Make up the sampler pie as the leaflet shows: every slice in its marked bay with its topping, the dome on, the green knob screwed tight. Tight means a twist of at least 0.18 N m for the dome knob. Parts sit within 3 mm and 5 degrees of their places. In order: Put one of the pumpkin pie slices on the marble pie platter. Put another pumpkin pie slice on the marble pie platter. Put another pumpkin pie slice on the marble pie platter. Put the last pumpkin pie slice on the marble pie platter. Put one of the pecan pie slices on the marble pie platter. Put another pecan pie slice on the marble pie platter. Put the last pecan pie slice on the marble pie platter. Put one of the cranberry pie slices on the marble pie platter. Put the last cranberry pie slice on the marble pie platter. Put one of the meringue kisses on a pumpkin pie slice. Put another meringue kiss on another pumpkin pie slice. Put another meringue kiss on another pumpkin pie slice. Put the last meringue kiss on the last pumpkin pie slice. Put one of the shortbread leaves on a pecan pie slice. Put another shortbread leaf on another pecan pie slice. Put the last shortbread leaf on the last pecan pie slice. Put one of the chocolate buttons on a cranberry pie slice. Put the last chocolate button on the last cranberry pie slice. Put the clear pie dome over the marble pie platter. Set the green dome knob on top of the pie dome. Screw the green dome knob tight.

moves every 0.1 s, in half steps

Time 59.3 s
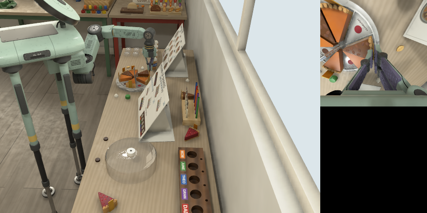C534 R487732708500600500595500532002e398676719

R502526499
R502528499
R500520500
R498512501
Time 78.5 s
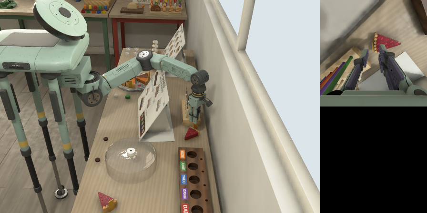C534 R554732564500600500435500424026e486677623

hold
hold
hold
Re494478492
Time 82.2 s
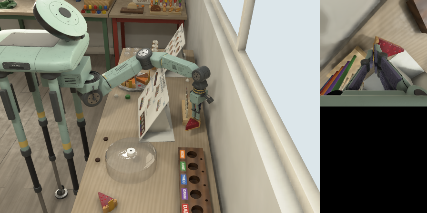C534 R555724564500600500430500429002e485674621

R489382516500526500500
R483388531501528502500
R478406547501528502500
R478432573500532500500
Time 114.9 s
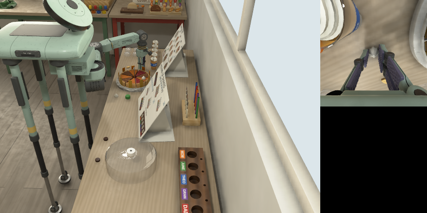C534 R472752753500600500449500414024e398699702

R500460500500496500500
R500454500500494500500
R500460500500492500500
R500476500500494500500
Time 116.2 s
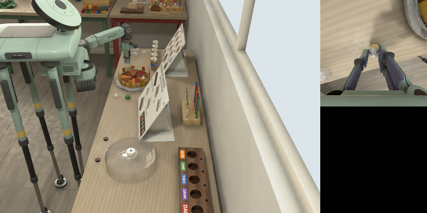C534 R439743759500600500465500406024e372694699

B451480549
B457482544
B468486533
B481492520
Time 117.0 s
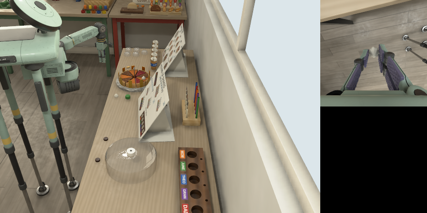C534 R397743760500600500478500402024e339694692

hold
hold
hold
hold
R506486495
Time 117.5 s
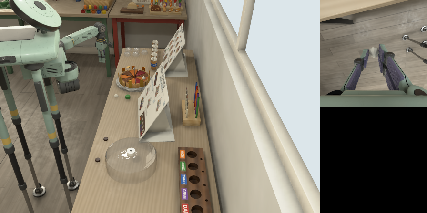C534 R397742760500600500479500402024e339694692

R517474487500498500500
R542468470500486500500
R566472455498472501500
R580476444498452501500
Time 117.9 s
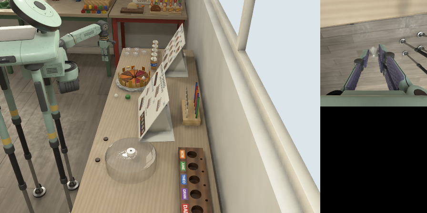C534 R406736754500600500489500401024e342691692

R587478439500434500500
R582482440500424500500
R576484444499424498500
R571486448499424498500
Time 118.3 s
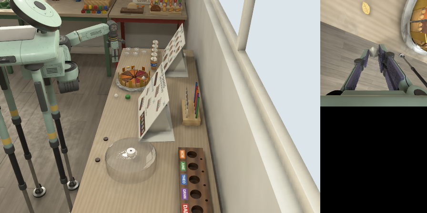C534 R424732741500600500542500409024e349686693

R571486451500424500500
R574486448500424500500
R572488450500424500500
R576490444499424498500
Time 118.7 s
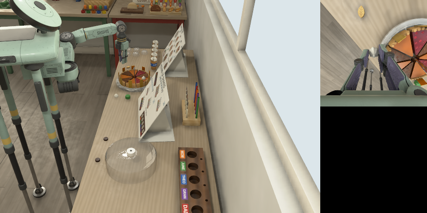C534 R440729730499600500585501448024e358680694

R580494444499426498500
R577508446500436500500
R563522454500452500500
R539532472500472497500
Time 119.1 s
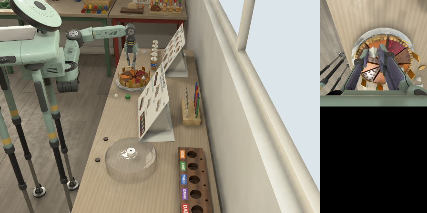C534 R457731718499600500600501492024e370677694

R516532488499488498500
R503520498
R500508500
hold
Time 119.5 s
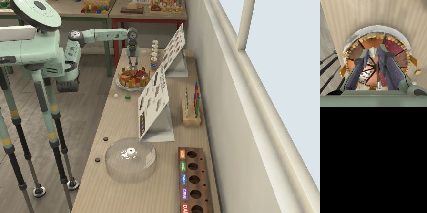C534 R459736717500600499600500498024e371678695

hold
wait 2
R500508500
R500516500502500499500
R501520502
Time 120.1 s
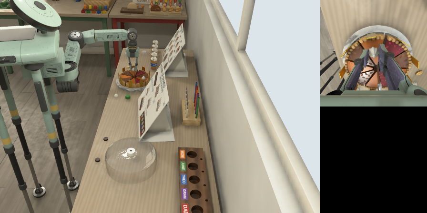C534 R459737717500600500600500498024e371679695

R500518500
R500514500
R500508500501500502508
hold
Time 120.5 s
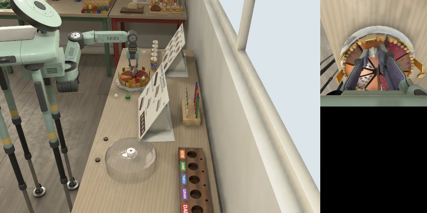C534 R459740717500600500600500497024e371680696

hold
hold
hold
hold
R500482500
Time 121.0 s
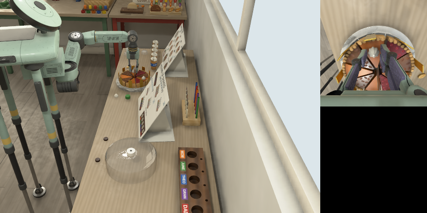C534 R459740717500600501600500497032e371680696

R496462498500500500503
R480450487
R462452474500500500509
R443466455
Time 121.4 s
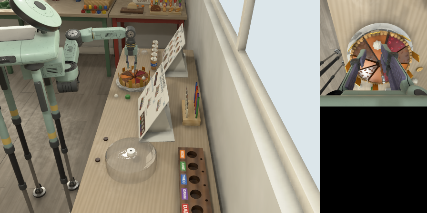C534 R455731714500600501600500497039e366675694

R431484439498500501504e426500489
R438494419e429508489
R453498402
R466500390e464510495
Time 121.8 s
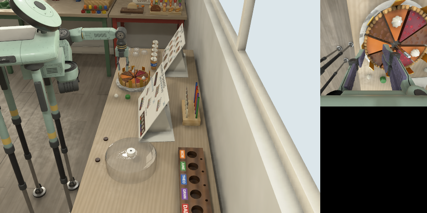C534 R442729697500600501600500497042e351674690

R475500385e480520503
R480500385497498500500e490504497
R484504387e501488494
R486514390e510492500
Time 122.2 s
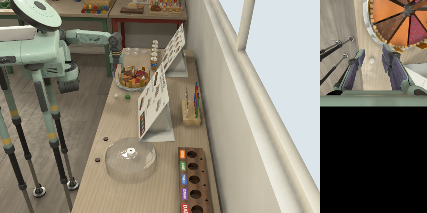C534 R437729671500600501600500498042e348674689

R489528400e525522516
R493544425e527536522
R495554451e521526514
R497550472e512518509
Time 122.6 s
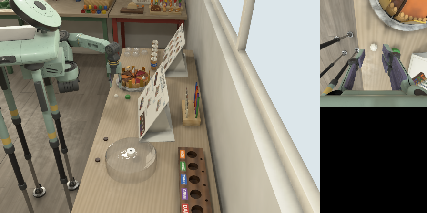C534 R435737655500600501600500498042e353679692

R499538488e508516507
R500520497
hold
hold
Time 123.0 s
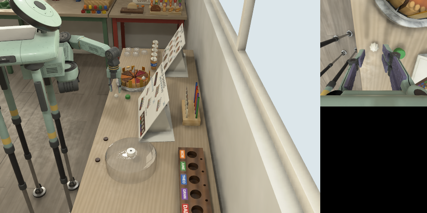C534 R435743653500600500600500498042e354681693

hold
hold
R501500502
hold
R501500502
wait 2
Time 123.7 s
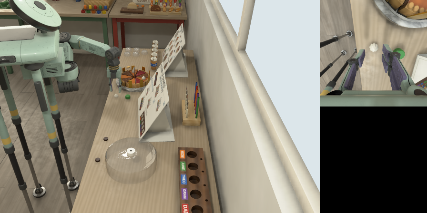C534 R435743653500600500600500498042e354681693

R500516500
R500534500
R502540499
R500534500
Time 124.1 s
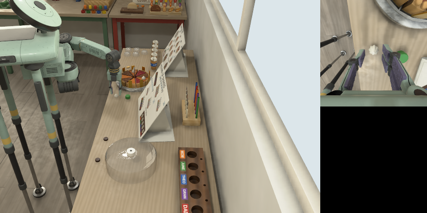C534 R435749653500600500600500498042e354683694

R500524500
R500512500
R500504500
hold
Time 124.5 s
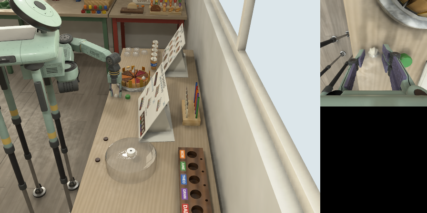C534 R435752653500600500600500498042e355684695

hold
R500500500500500500480
hold
hold
hold
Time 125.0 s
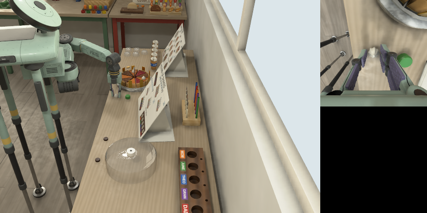C534 R435752653500600500600500498028e355684695

hold
hold
hold
hold
R500480500
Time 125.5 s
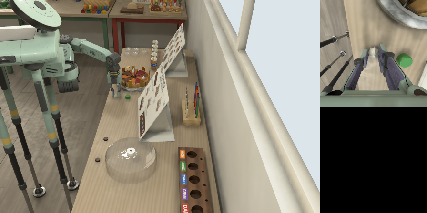C534 R435752653500600500600500498024e355684695

R501454502
R507430510
R517416522500502500500
R534422542500506500500
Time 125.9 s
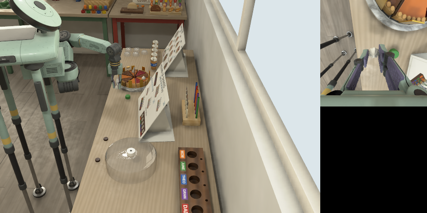C534 R437738656501600500600499498024e354678693

R550438562501508502500e535490503
R568458582501508502500
R572480588500508500500
R567504585500508500500
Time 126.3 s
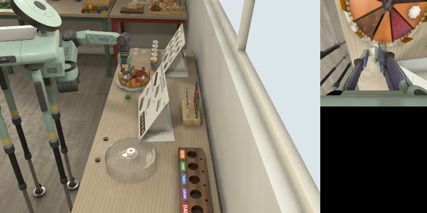C534 R452728674500600500600500491024e363678694

R556524570500506500500
R536536543
R513538517
R504524505
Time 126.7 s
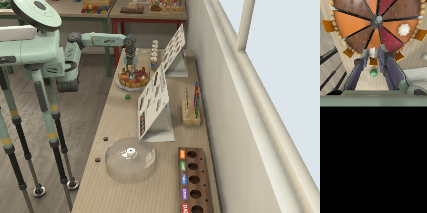C534 R458735682499600499599500489024e369682696

hold
R500502500
R500502500502502499500
hold
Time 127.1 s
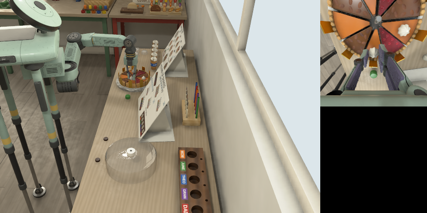C534 R458735682500600500599500489024e369682696

hold
R500508500500502500500
R500518500500506500500
R500522500
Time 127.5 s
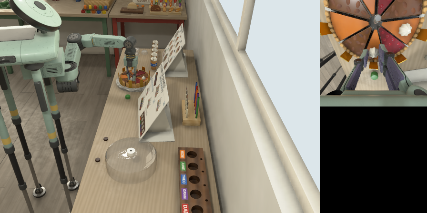C534 R458737682500600500599500486024e369683697

R500520500
R500512500
R500506500500500500508
hold
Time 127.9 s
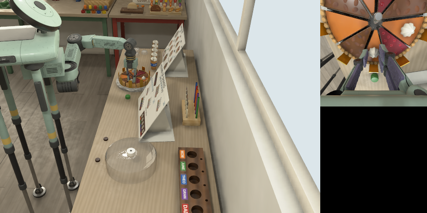C534 R458740682500600500599500486029e369685697

R500502500
hold
hold
hold
R500480500
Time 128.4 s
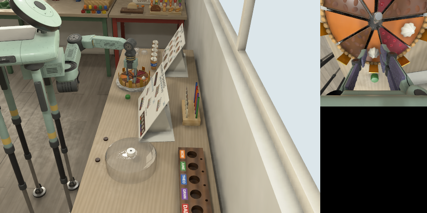C534 R458741682500600500599500486032e369685697

R504460499500500500503
R518448494
R537446486500500500508
R566462477500502500500
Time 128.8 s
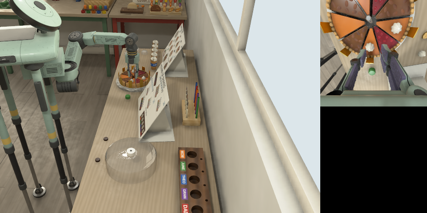C534 R462730681500600500599500486039e374679696

R591482468500502500504
R604500461500502500500e610502486
R610512459500504500500
R612524459
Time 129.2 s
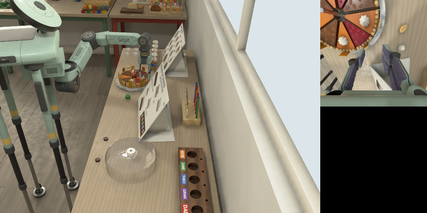C534 R481728674500600500599500484043e397679692

R609532462502502499500
R594542465502502499500
R575550473
R545550486500502497500
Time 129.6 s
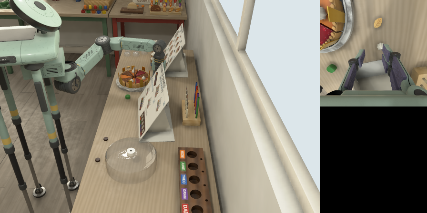C534 R505737666499600500598501482043e418683685

R519542495
R504524499
hold
hold
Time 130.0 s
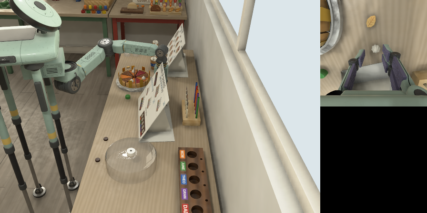C534 R508743665500600500598500481043e420686685

hold
R504516495
R510532490
R508540491
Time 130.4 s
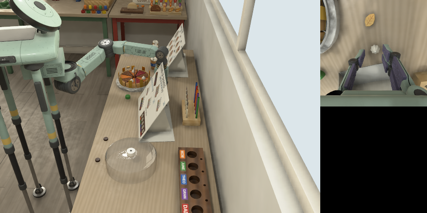C534 R508746664500600500598500481043e421688685

R503538498
R500524500
R500514500
hold
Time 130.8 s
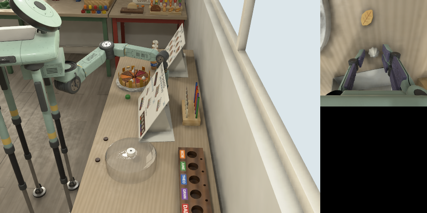C534 R509752663500600500598500481043e421690685

hold
R500500500500500500479
hold
hold
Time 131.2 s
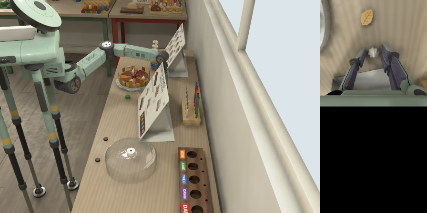C534 R509752663500600500598500481036e421690685

hold
hold
hold
hold
hold
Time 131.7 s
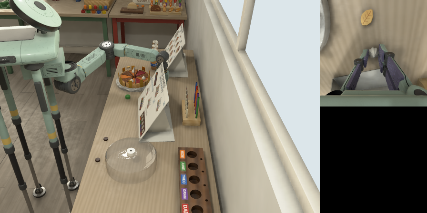C534 R509752663500600500598500481024e421690685

R498478501
R495452504
R479432511500506500500
R455424524500514500500
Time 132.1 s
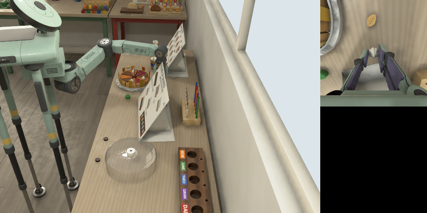C534 R505741665500600500598500478024e419686686

R430426541500524500500
R411440551500532500500e413482534
R397450559500540500500
R392458563500544503500
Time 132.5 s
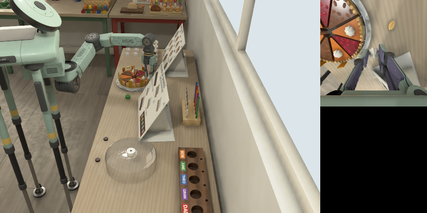C534 R485728677501600501589499454024e400681692

R392464560500544503500
R391466561500546503500
R392468563500544503500
R392474563498542501500e397498501
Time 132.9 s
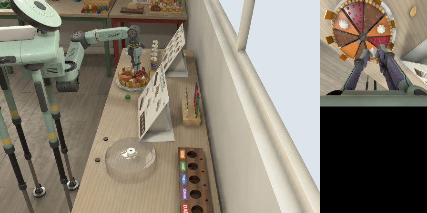C534 R461720690501600501568500427024e376681696

R401494555498538501500e401492493
R417518546500530503500
R440548533500524503500
R464566522500518500500
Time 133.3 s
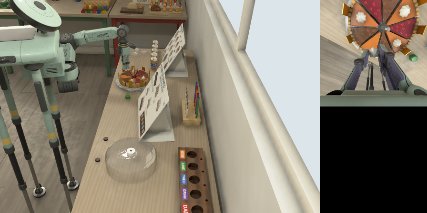C534 R445727699501600500551499414024e357683695

R484562509500510500500
R494548502501506502500
R500526500501502502500
hold
